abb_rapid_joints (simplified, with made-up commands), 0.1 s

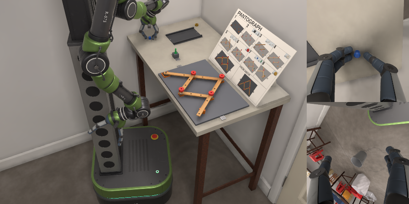R joints -14 -29 63 11 -105 14, -82 -238 718, -52 -11 -85, 85 -6 -52, 126, tips 0 -75 146, 12 74 147, -12 74 147. L joints 55 -16 94 -34 -99 -58, 160 438 817, 0 0 -100, -100 8 0, 26, tips 0 22 145, 12 -21 147, -12 -21 147. Torso joints 779. Base. Camera 127 -1245 1869, 1 73 -69, 100 -6 -4
T_ROB_R: MoveAbsJ [-14.0,-28.6,62.9,11.0,-105.4,14.1], v10, fine, tool0;
T_ROB_R: g_MoveTo 126.1;
T_ROB_R: Set_thumb [0.0,-74.9,145.6];
T_ROB_R: Set_index [11.5,73.6,146.7];
T_ROB_R: Set_middle [-11.5,73.6,146.7];
T_ROB_L: MoveAbsJ [54.6,-16.1,93.8,-34.0,-99.0,-58.0], v10, fine, tool0;
T_ROB_L: g_MoveTo 25.6;
T_ROB_L: Set_thumb [0.0,21.9,145.4];
T_ROB_L: Set_index [11.5,-20.7,146.5];
T_ROB_L: Set_middle [-11.5,-20.9,146.6];
Set_torso [779.0];
Set_base [0.0,0.0,0.0];

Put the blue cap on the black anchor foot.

T_ROB_R: MoveAbsJ [-14.1,-28.6,62.9,11.1,-105.4,14.2], v10, fine, tool0;
T_ROB_L: MoveAbsJ [54.6,-16.1,93.7,-33.9,-98.9,-58.0], v10, fine, tool0;
T_ROB_L: g_MoveTo 16.8;
T_ROB_L: Set_thumb [0.0,16.9,145.4];
T_ROB_L: Set_index [11.5,-15.7,146.5];
T_ROB_L: Set_middle [-11.5,-15.9,146.6];
Set_base [-0.1,0.1,0.0];
